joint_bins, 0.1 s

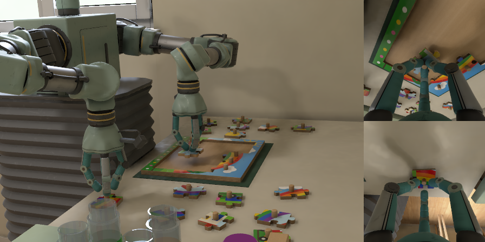R joints 108 75 -125 142 -125 90 -21, 282 -324 42, -4 2 -100, -48 -88 0, 22, tips 0 -19 146, 16 9 146, -17 10 146. L joints 81 11 -88 111 -136 114 131, 383 -27 54, -1 0 -100, 36 93 0, 7, tips 0 11 146, 9 -5 147, -11 -6 147. Torso joints 252. Base. Camera 805 -1209 439, -34 91 -24, 94 34 -5

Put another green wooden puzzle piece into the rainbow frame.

128 128 128 128 128 128 128 39 128 128 128 128 128 128 128 128 128 128 128 128 128 128 128 128 0 128 128 128 128 128 128 128 128 128 128 128 128 128
